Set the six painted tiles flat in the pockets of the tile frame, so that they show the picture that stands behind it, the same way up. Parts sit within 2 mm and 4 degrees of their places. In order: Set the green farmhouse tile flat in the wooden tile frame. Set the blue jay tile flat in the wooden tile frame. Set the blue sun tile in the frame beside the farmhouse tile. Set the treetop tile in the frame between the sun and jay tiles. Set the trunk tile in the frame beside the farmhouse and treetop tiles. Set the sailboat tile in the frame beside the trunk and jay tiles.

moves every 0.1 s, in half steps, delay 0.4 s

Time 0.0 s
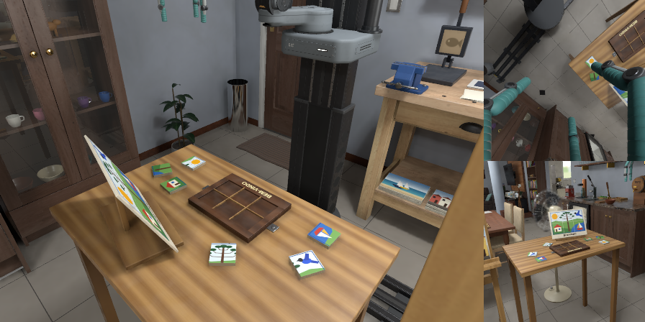C532 R457536516500600501574500432128e506459548

hold
R500504500
R500516500e500516500
R500532500e500534500
R500546500e500544500
R500554500e500544500
R500552500e500542500
R500544500e500542500
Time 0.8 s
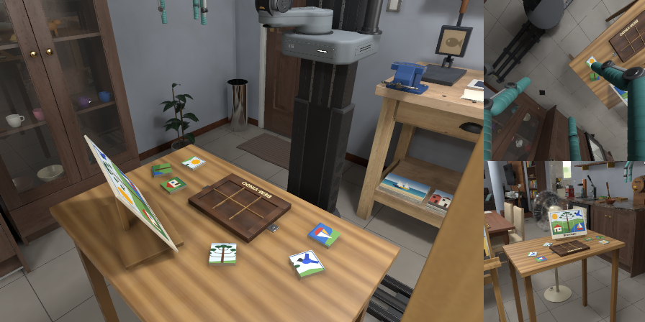C532 R457539516500600501574500432128e506460548

R500540500e500542500
R500540500e500542500
R500540500e500542500
R500538500e500542500
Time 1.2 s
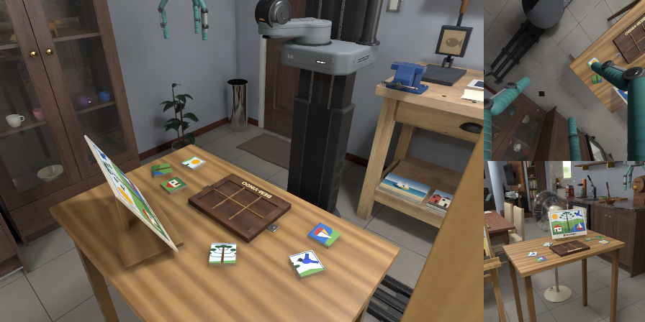C532 R457550516500600501574500432128e506469548

R500530500e501542502
R500516500e501528502
R500504500
hold
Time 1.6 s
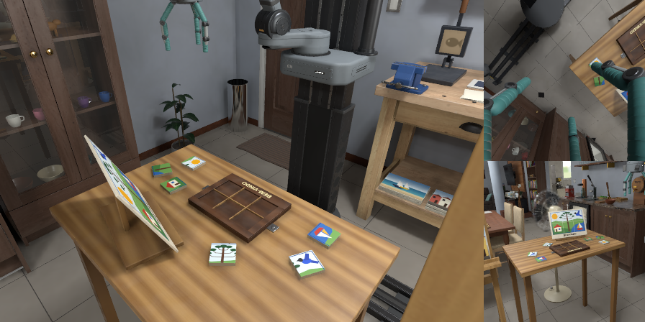C532 R457559516500600501574500432128e506478548

hold
hold
R498504491500506500460
R498508477499512498460
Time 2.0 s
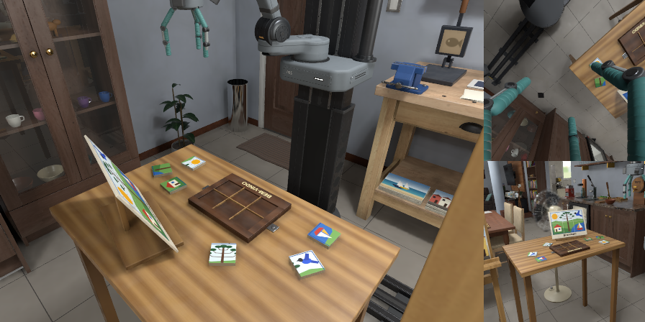C532 R457561516500600500574500432128e506484548

R495516456498524497460
R491528437496534498460
R488544419495546496500
R484554407493552498500
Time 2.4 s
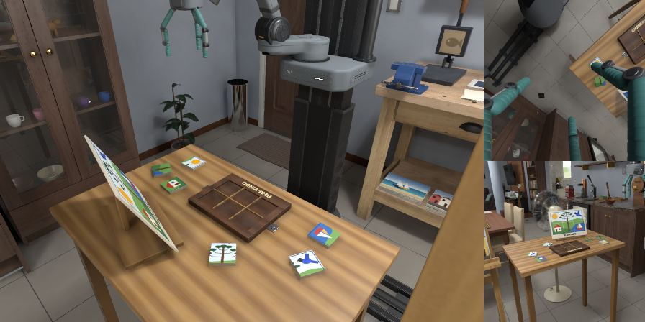C532 R457562514500600500572500430127e506484547

R483564403492556499500
R485568402492558499500
R483574403490558500500
R482578404491556502500
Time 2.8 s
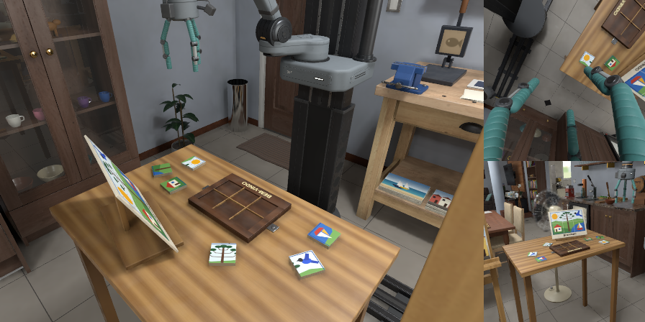C532 R455569500503600497549496413096e501488539

R483582406491558502500
R485584405491558504500
R484586407491556504500
R484588407491556504500
